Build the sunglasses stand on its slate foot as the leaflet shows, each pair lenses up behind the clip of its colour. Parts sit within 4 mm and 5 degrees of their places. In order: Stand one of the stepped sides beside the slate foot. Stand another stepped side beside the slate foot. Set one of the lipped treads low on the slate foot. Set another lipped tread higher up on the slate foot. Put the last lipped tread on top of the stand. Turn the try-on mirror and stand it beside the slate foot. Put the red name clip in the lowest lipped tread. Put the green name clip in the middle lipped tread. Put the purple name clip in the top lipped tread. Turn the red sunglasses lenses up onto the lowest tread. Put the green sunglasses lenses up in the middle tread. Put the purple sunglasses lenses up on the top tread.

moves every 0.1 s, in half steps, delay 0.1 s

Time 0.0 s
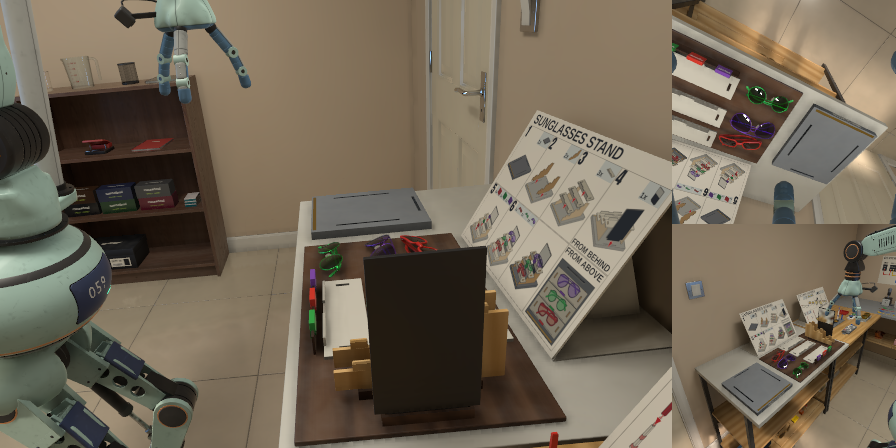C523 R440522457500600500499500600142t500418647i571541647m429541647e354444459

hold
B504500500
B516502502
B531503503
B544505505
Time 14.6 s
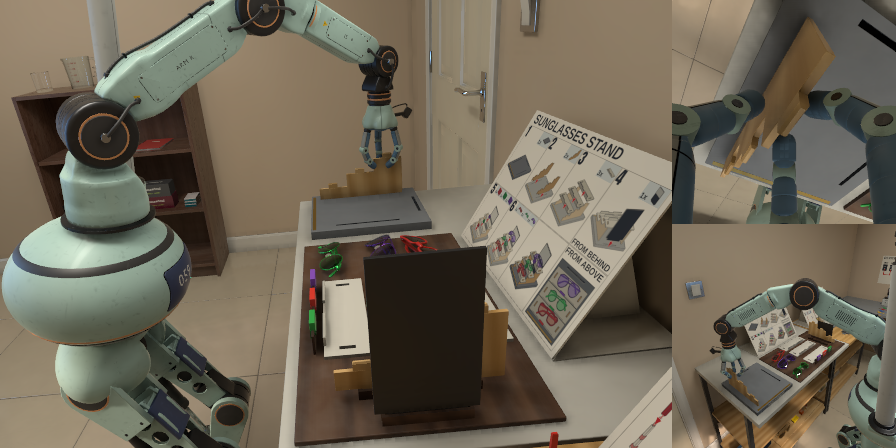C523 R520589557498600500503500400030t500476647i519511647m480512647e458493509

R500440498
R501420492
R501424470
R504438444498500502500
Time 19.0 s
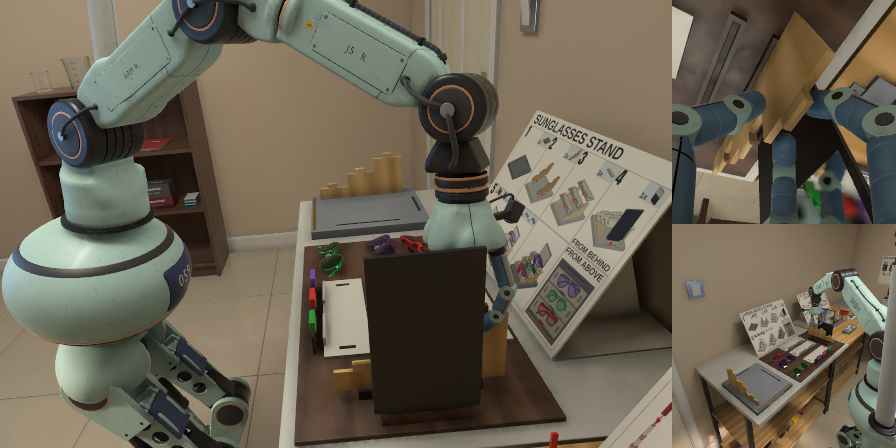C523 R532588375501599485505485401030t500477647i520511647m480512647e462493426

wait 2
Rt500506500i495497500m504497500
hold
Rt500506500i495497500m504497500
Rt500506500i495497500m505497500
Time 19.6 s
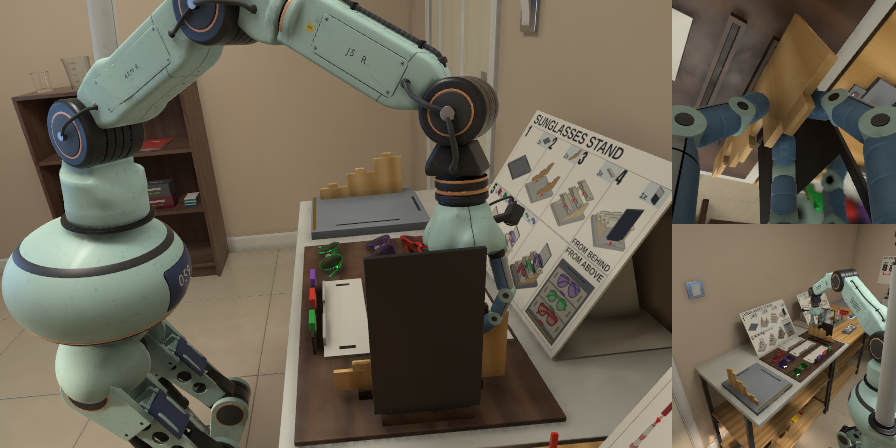C523 R532588375501599485505485401023t500481647i517510647m482510647e462493426

Rt500506500i495497500m505498500
Rt500506500i495497500m505498500
Ri495497500m505497500
Rt500500499i494496499m505497499
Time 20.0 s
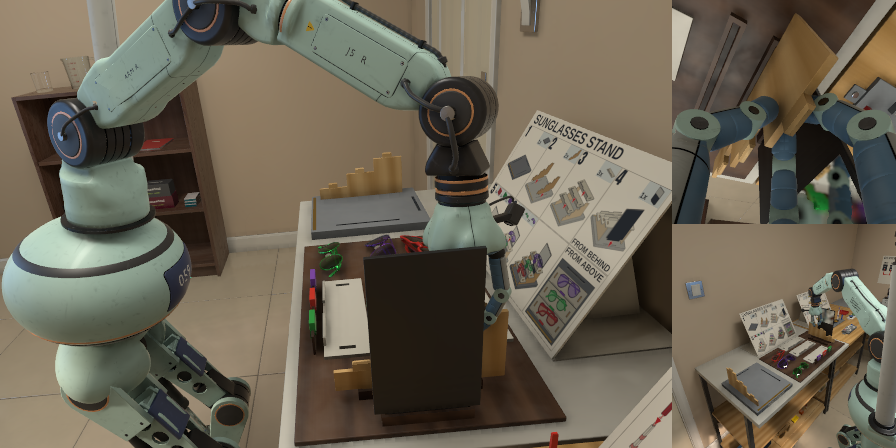C523 R532588375501599485505485401011t500488647i512507648m488508647e462493426

Ri494496499m505496499
Ri493495499m506496499
Ri495496499
Ri498498498
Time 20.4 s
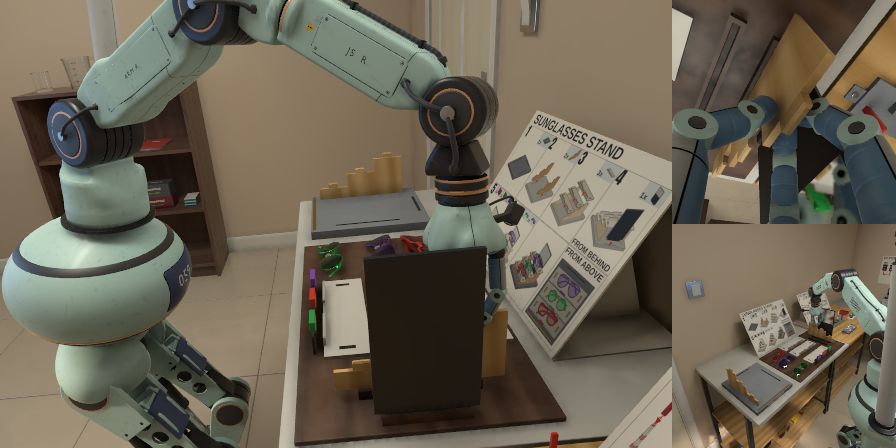C523 R532588375501599485505485401006t500486647i507505648m492505647e462493426

Rt500514493i484490488m515491489
Rt500525485i471482474m528484476
Rt500532478i463478462m535479463
hold
R500492500i465479463m534480465
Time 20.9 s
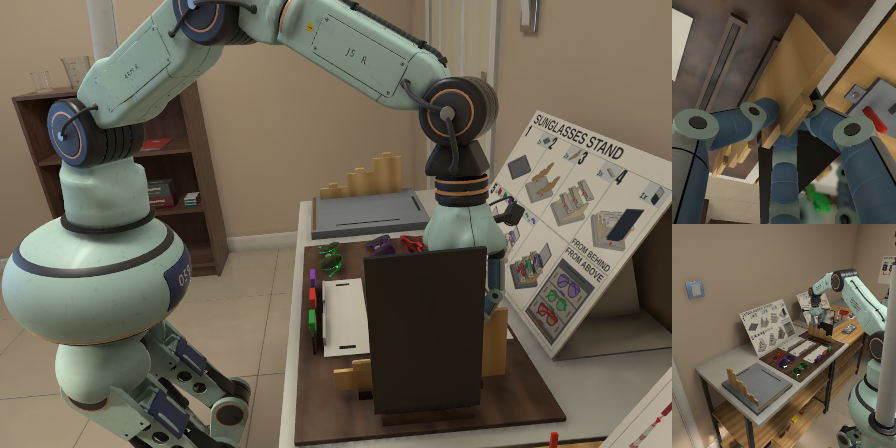C523 R532588375501599485505485401000t500488646i504504646m495504646e462493426

R500478500
R500458500
R500440502
R498438518
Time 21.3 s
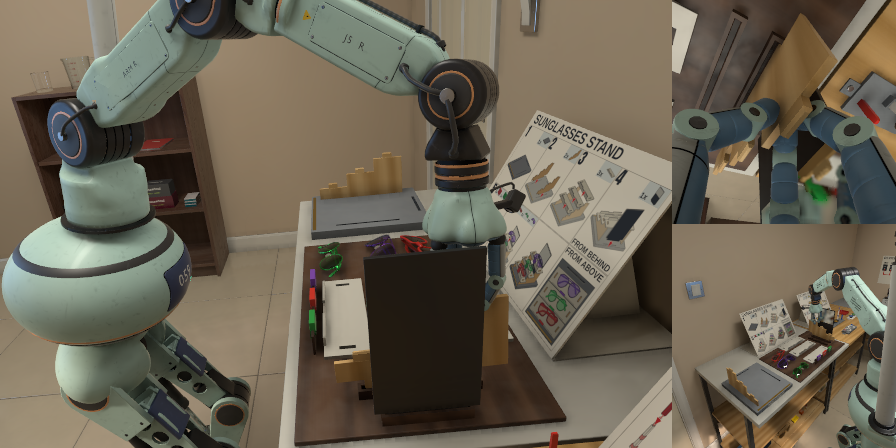C523 R532582375501599485505485401000t500488646i504504646m495504646e461491426

R495454544
R494470574502500500500
R493476604
R492480618504502500500
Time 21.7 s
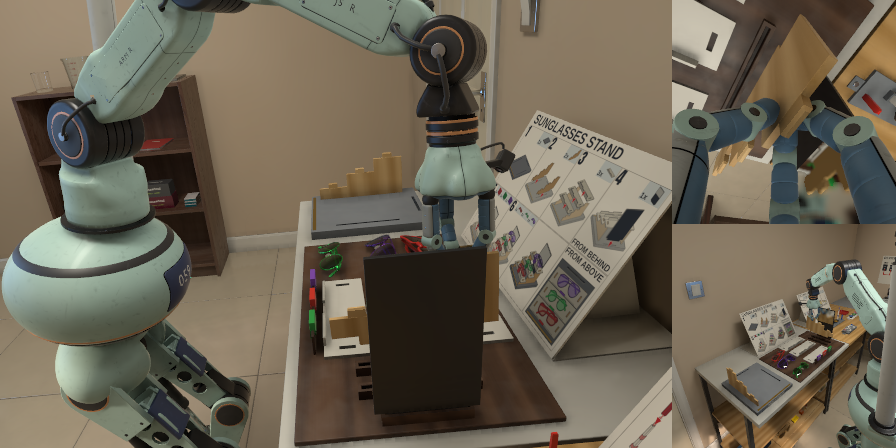C523 R531572390502599485505485401000t500488646i504504646m495504646e457480435

R489484626
R489490626506500503500
R491496628
R491500628506500501500
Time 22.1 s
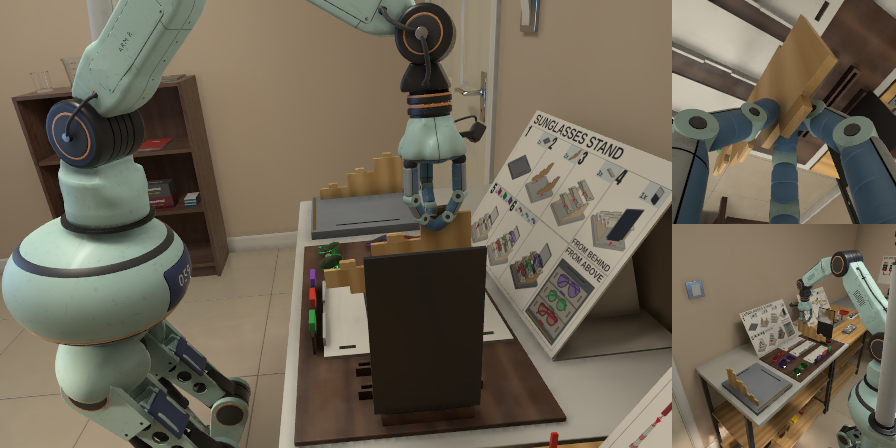C523 R529570414501599488504488401000t500488646i504504646m495504646e454472445

R491500628
R488500630506500501500
R491500628
R491500628506500503500
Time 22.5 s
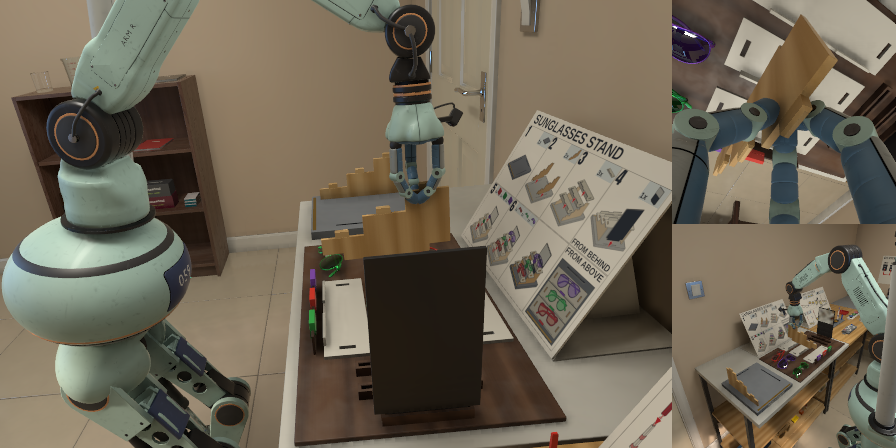C523 R527570446501600491504491401000t500488646i504504646m495504646e450466459

R491502628
R490506630506500501500
R491512628
R489520626506500501500
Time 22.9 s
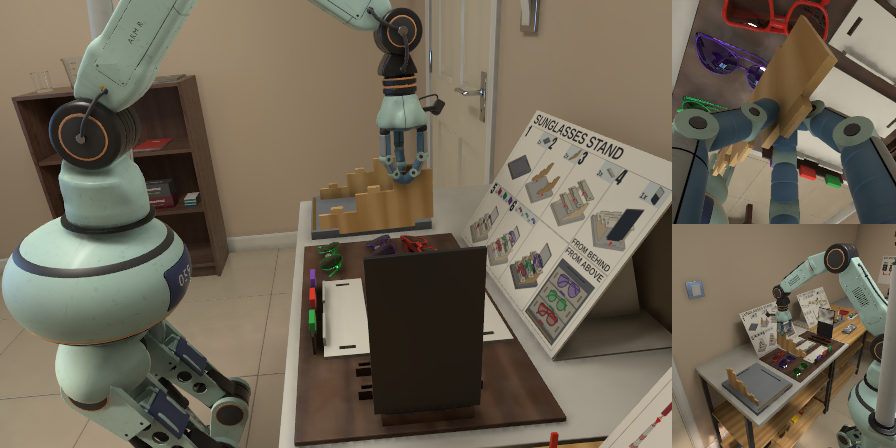C523 R525571473501600493504493400000t500488646i504504646m495504646e449466469

R489528626
R492532620506500501500
R493536608
R495532584504500500500
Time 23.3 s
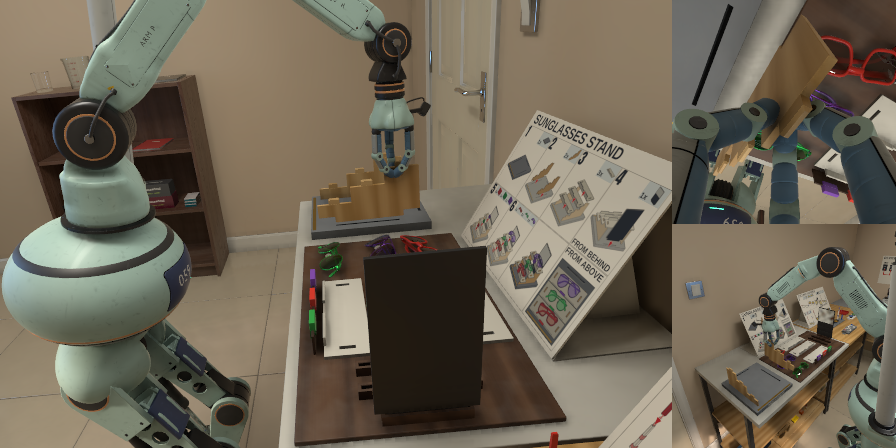C523 R523577496501600496504496400000t500488646i504504646m495504646e451468477

R496524558
R497512532
R499504512
hold
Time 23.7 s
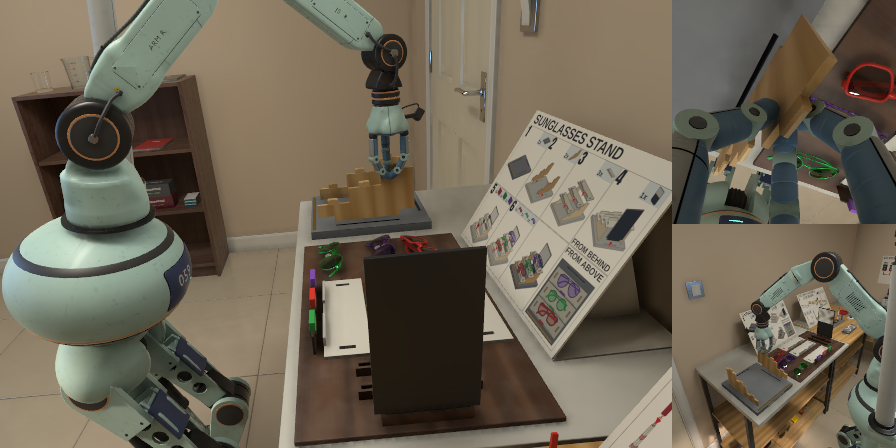C523 R522582508500600497504497400000t500488646i504504646m495504646e453472483

R500500498502500500500
R500500500
hold
R502500504498500500500
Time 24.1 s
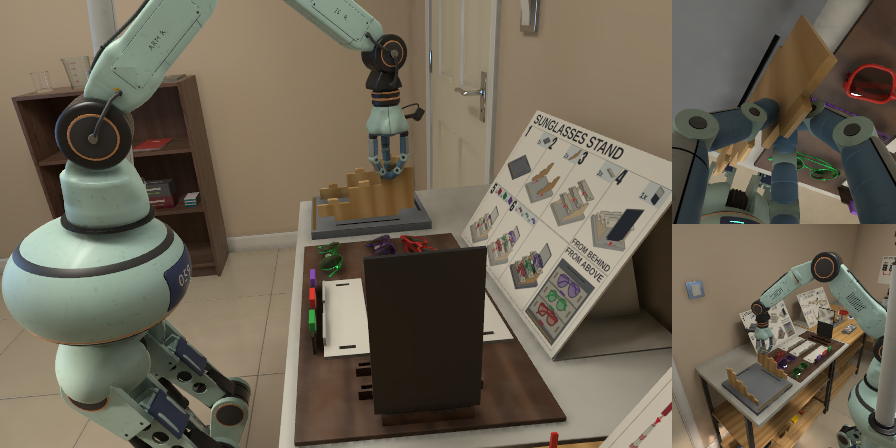C523 R522582508500600498504498400000t500488646i504504646m495504646e453472483

R505504511494498499500
R506506517492498499500
R504506519492498499500
R503506514494498499500
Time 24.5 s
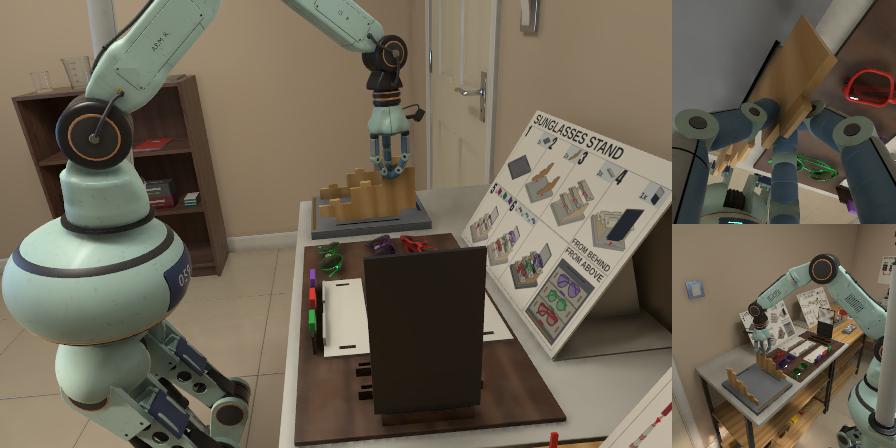C523 R523583510501600493505493400000t500488646i504504646m495504646e454473485

R499508506
R498512502
R498514500
R500516500500500502500
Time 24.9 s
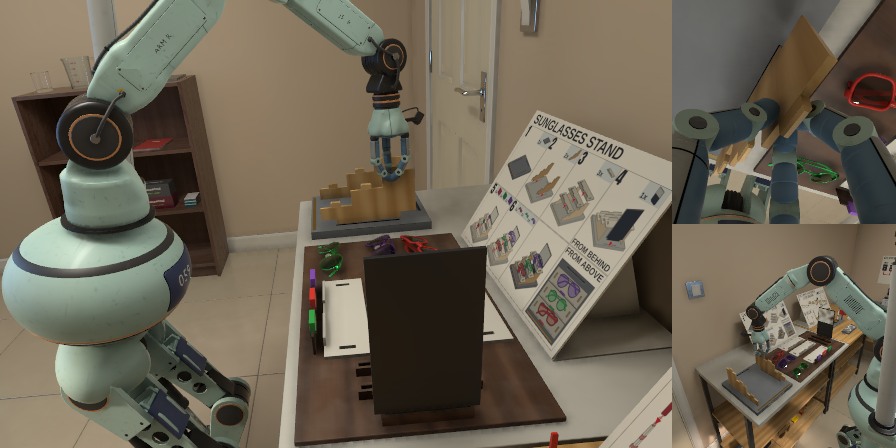C523 R523585511501600491506491401000t500488646i504504646m495504646e455475487

R500516500500500504500
R502516500500500504500
R502524500
R502526500500500502500
